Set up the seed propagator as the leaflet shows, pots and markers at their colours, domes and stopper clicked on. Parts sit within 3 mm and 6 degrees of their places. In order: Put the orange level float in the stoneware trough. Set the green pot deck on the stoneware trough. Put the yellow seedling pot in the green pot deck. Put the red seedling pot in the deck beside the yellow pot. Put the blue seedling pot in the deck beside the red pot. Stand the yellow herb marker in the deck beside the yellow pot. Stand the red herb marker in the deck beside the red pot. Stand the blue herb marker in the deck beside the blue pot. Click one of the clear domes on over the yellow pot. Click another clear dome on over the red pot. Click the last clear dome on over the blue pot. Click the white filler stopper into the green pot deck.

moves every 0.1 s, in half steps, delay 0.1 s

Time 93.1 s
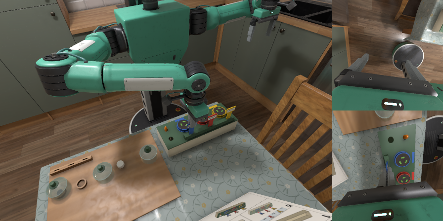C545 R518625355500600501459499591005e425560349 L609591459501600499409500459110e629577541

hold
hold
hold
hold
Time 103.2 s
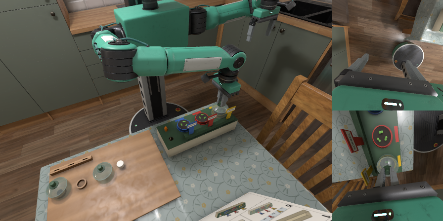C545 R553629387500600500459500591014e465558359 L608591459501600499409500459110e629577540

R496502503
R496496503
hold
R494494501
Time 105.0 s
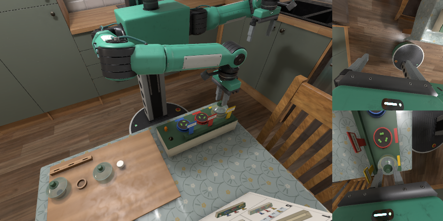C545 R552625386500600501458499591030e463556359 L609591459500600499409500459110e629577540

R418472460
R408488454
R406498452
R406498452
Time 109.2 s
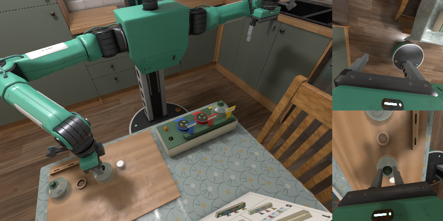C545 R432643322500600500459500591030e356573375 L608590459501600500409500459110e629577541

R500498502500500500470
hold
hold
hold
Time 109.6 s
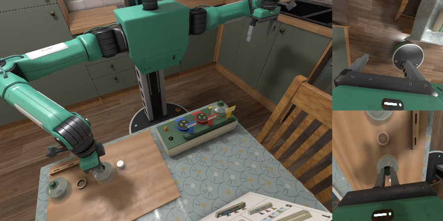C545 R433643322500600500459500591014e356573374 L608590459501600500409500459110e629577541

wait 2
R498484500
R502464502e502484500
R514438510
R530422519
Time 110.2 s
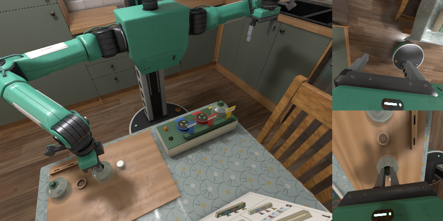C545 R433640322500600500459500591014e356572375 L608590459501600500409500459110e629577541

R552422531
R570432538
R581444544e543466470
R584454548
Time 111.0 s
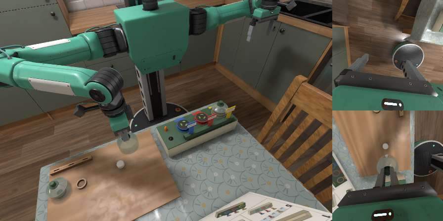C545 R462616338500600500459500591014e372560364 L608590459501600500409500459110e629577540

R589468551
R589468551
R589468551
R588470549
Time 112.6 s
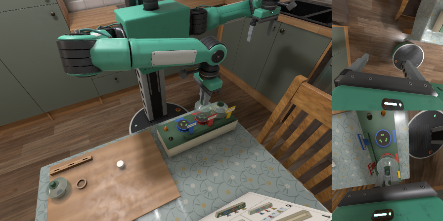C545 R532619378499600501459499591014e442549354 L609591459501600500409500459110e629577540

R496514501
hold
hold
hold
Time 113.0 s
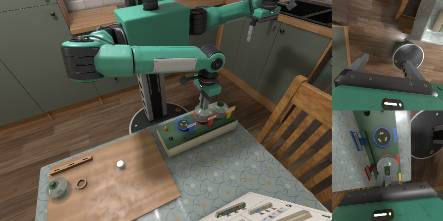C545 R532624378499600501459499591014e443552353 L609591459501600499409500459110e629577541

hold
hold
hold
R496498501
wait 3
R498502500
R498506500
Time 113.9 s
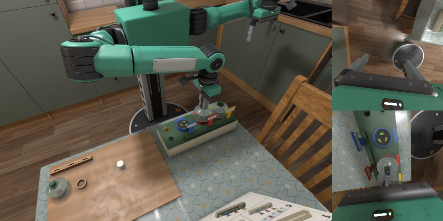C545 R532624378500600501459499591014e443552353 L609591459501600499409500459110e629577540

R498510500
R496510501
hold
hold
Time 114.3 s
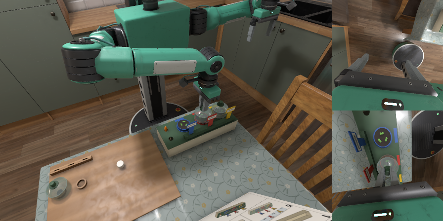C545 R532626377500600501459499591014e443553353 L609591459501600500409500459110e629577540

R498498500
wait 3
R498502502
R498504502
R498508500
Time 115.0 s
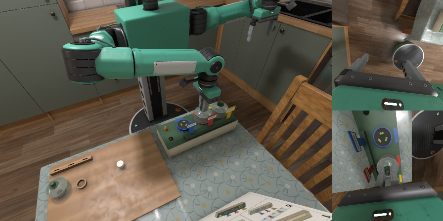C545 R532626377499600501459499591014e443553353 L609591459501600499409500459110e629577540

R498512500
R498514500
R498514500
R498512500
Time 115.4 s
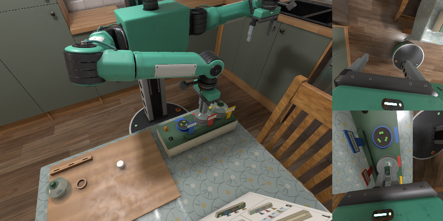C545 R532629377499600501459499591014e443555353 L609591459501600499409500459110e629577540

R498520500
R498526500500500500500
R498530500
hold
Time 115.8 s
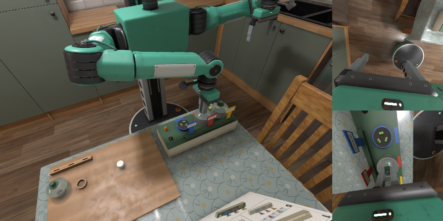C545 R532629377500600500459500591014e443555353 L608590459501600499409500459110e629577540

R498530500
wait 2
R498518500
R498508500e504498501
R500502500
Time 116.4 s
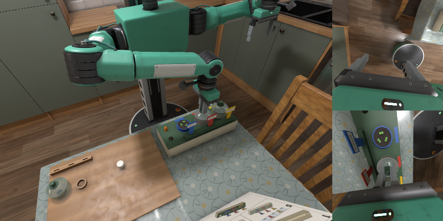C545 R532629377500600500459500591014e443555353 L608591459501600499409500459110e629577540

R500498500
R498496502
hold
hold
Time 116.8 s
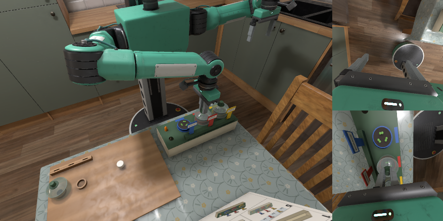C545 R532629377500600501459499591014e444554353 L609591459500600500409500459110e629577540

R498494500
R498496500
R498498500
R498498500500500500516
hold
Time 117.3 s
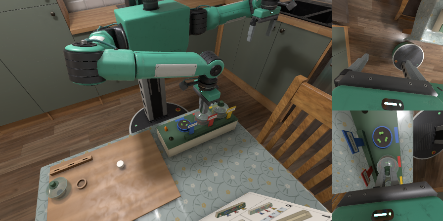C545 R532629377500600501459499591014e444554353 L609590459501600499409500459110e629577541

hold
hold
hold
hold
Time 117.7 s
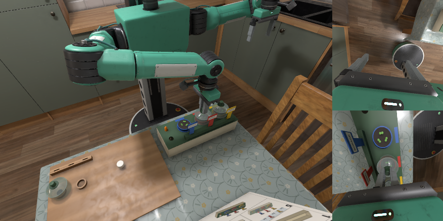C545 R532629377500600501459499591018e444554353 L609591459501600499409500459110e629577541

hold
hold
hold
hold
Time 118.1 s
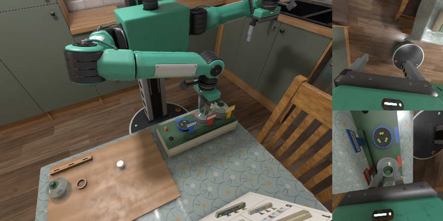C545 R532629377499600501459499591030e444554353 L609591459501600500409500459110e629577541

hold
R496484503
R492468499
R465460486
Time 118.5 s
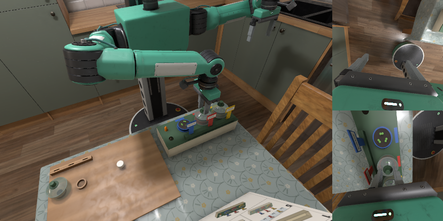C545 R532627377499600501459499591030e443554353 L609591459500600500409500459110e629577541

R434462471
R413476459
R404490454e402500496
R402500455e400504500
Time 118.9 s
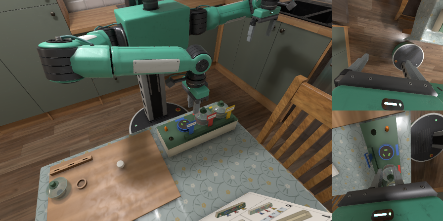C545 R518621370500600501459499591030e430551352 L608591459501600499409500459110e629577541

R403502457e401508504
R402502455e402512508
R402502455e403518512
R402504455e404518518
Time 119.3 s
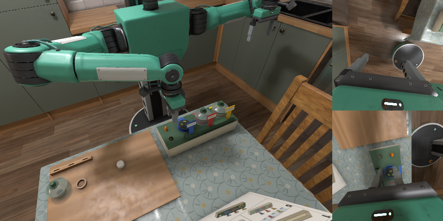C545 R497621360500600501459499591030e407552353 L609591459500600499409500459110e629577541

R402504455e405518523
R402502455e410516529
R402502455e414518532
R404502452e417524533
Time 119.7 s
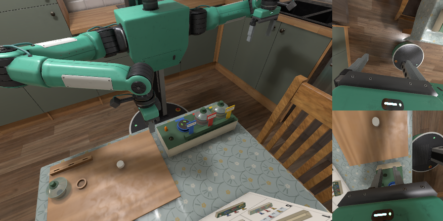C545 R474622348500600501459499591030e381557360 L608591459500600499409500459110e629577541

R404502452e421522537
R402504455e428520540
R402502455498500500500e431520543
R402502455
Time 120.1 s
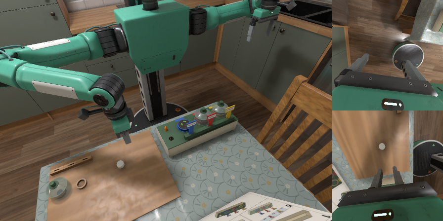C545 R456623339500600501459499591030e369561366 L608591459501600500409500459110e629577541

R402502455
R404504454
R404502454
R405502456
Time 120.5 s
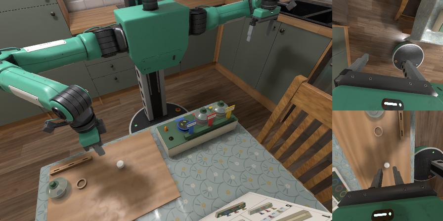C545 R435624328500600500458500591030e356567375 L608590459501600499409500459110e629577541

R405502456e467512532
R402502455500500500500e473508529
R404502454
R405506456
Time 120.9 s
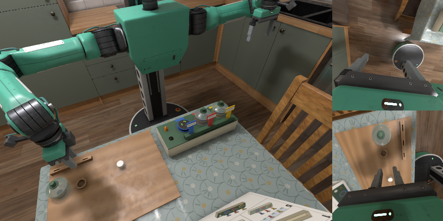C545 R415624318500600500458500591030e348570383 L608591459501600500409500459110e629577541

R409512458
R425526465
R445538475
R471534487
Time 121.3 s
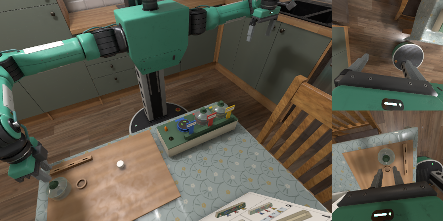C545 R397629309501600500458500591030e344573387 L608590459501600499409500459110e629577540

R491522497
R500512502
hold
R500500502
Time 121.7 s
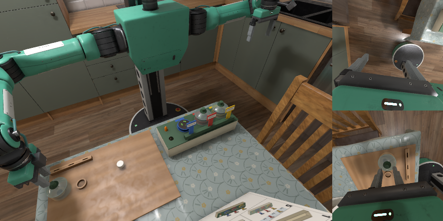C545 R395634308500600500458500591030e344574387 L608590459501600500409500459110e629577540

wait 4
R500498502
R503498504
hold
hold
hold
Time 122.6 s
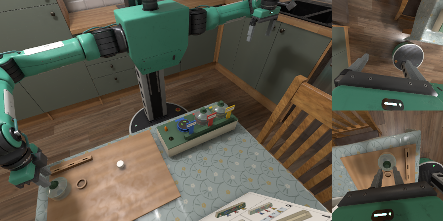C545 R395634308500600500458500591030e344574387 L608590459501600500409500459110e629577540

R500508500
R500518500
R500530500
R498536500
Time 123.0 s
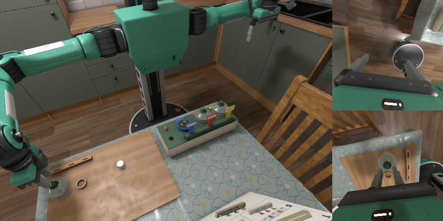C545 R395636308500600500458500591030e344575387 L608590459501600500409500459110e629577540

R498530500
R500518502
R500508502
R500504502
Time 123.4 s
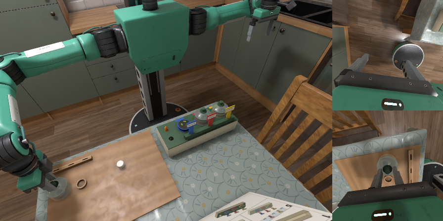C545 R395642308500600500459500591030e345576386 L608590459501600500409500459110e629577540

hold
hold
R500498502500498500470
hold
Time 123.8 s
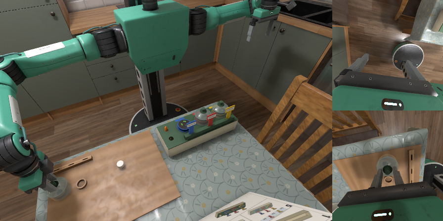C545 R395643308500600500458500591030e345576386 L608590459501600500409500459110e629577540

hold
hold
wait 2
R498482502
R503464504e500486502
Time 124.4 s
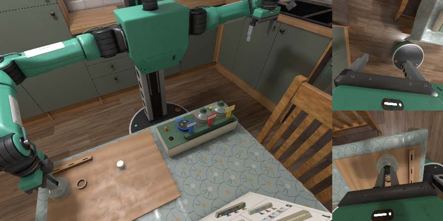C545 R395643308500600500458500591014e345576386 L608590459501600500409500459110e629577540

R523444512
R547432524
R570442536
R586458545
